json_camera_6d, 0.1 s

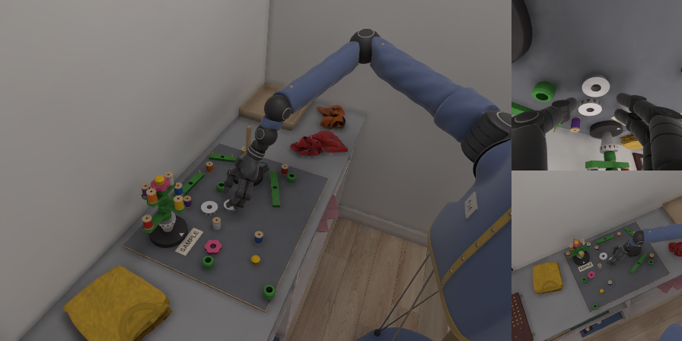R -92 92 1308, -48 80 36, 34 54 -77, 64, tips 0 -44 177, 15 42 178, -15 42 178. Base. Camera 987, 4 -76 -65
{"arm": {"position": [-0.092, 0.092, 1.308], "rotation": [0.809, 0.249, 0.533, 0.339, 0.544, -0.768], "gripper": 0.064, "thumb": [0.000, -0.044, 0.177], "index": [0.015, 0.042, 0.178], "middle": [-0.015, 0.042, 0.178]}, "base": [0.000, 0.000, 0.000]}

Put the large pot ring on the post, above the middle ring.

{"arm": {"position": [-0.091, 0.105, 1.319], "rotation": [0.809, 0.248, 0.533, 0.339, 0.544, -0.768], "gripper": 0.064, "thumb": [0.000, -0.044, 0.177], "index": [0.015, 0.043, 0.178], "middle": [-0.015, 0.043, 0.178]}, "base": [0.000, 0.000, 0.000]}
